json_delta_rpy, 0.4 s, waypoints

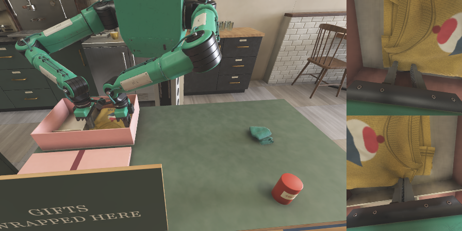R 483 -218 29, 0 -2 -100, 96 28 -1, 2. L 446 -41 26, -3 9 -100, -96 -27 1, 30. Base. Camera 985 304 541, -77 -18 -61, -21 98 -2

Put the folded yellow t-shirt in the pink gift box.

{"right": {"position": {"x": -0.1, "y": 5.8, "z": 9.2}, "rotation": {"roll": 0.6, "pitch": -0.1, "yaw": 0.1}, "grip": 0.03}, "left": {"position": {"x": 0.3, "y": -2.7, "z": -0.9}, "rotation": {"roll": -0.5, "pitch": -0.3, "yaw": -0.2}}, "base": {"forward": 0.3, "left": -0.5, "turn_left": 0.0}}
